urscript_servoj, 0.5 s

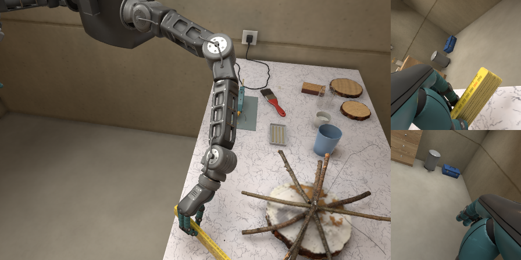R joints 94 17 -82 90 -123 87 -101, 597 30 355, 4 7 -100, 100 -9 3, 96, tips 15 -12 123, 21 106 124, 4 106 125, -13 107 122. L joints 13 86 -44 63 -28 28 84, 465 738 79, 22 26 -94, -91 40 -11, 10, tips 17 -31 124, 21 -58 125, 3 -56 124, -12 -54 121. Torso joints 337. Base. Camera 825 996 870, -61 -42 -67, -57 82 0
servoj([1.6415, 0.2976, -1.4309, 1.5757, -2.1511, 1.5172, -1.7714]) # right
rq_move(0) # right
set_thumb([0.015, -0.012, 0.123]) # right
set_index([0.021, 0.106, 0.124]) # right
set_middle([0.004, 0.106, 0.125]) # right
set_ring([-0.013, 0.107, 0.122]) # right
servoj([0.2264, 1.4972, -0.7617, 1.0991, -0.4865, 0.4899, 1.4632]) # left
rq_move(228) # left
set_thumb([0.017, -0.031, 0.124]) # left
set_index([0.021, -0.058, 0.125]) # left
set_middle([0.003, -0.056, 0.124]) # left
set_ring([-0.012, -0.054, 0.121]) # left
set_torso([0.337])
set_base([0.000, 0.000, 0.0000])

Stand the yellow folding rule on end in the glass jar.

servoj([0.2246, 1.7654, -0.7805, 1.1460, -0.5549, 0.9230, 1.4974]) # left
rq_move(255) # left
set_thumb([0.020, -0.072, 0.102]) # left
set_index([0.019, -0.033, 0.113]) # left
set_middle([0.005, -0.044, 0.119]) # left
set_ring([-0.012, -0.051, 0.120]) # left
